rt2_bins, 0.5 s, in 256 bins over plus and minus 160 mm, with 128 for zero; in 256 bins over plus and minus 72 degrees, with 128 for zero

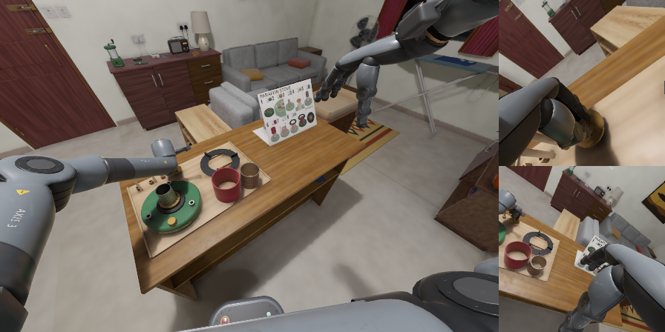R 439 -244 485, 0 0 -100, 97 25 0, 96, tips 17 -13 122, 29 106 123, 6 107 125, -18 107 121. L 738 294 50, 0 0 -100, -85 -53 0, 5, tips 17 -32 123, 24 -53 125, 6 -55 124, -13 -41 62. Camera 130 -10 659, 68 -8 -73, -12 -99 0

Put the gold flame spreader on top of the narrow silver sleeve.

0 128 128 128 128 128 128 0 128 128 128 128 128 128 128 128 128 128 128 128 103 111 197 128 128 123 255 128 128 128 128 128 128 128 128 128 128 128 126
